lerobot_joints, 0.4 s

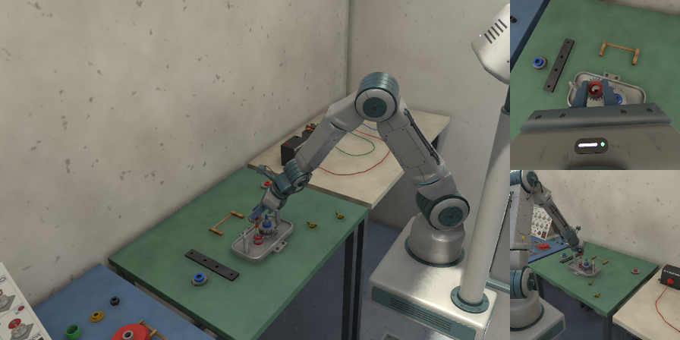R joints -39 26 -24 124 133 14 50, 584 186 136, 61 24 -75, 36 -93 0, 26. Torso joints 559. Base. Camera -165 1069 970, 55 -66 -50, -79 -60 -7
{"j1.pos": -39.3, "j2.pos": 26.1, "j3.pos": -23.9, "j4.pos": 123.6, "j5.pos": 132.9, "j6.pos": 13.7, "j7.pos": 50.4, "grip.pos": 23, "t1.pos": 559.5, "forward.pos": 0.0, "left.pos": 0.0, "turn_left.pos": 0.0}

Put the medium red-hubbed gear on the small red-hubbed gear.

{"j1.pos": -40.9, "j2.pos": 27.9, "j3.pos": -25.9, "j4.pos": 123.9, "j5.pos": 135.3, "j6.pos": 15.8, "j7.pos": 49.0, "grip.pos": 1, "t1.pos": 559.5, "forward.pos": -0.1, "left.pos": 0.0, "turn_left.pos": 0.0}
